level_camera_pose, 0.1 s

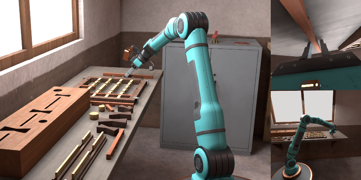R -39 526 2182, -63 77 13, -21 0 -98, 28. Camera 546, 0 28 96, 100 -1 0
R490632795437577513479500402028

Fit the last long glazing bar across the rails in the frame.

R490631795437577513479500402000
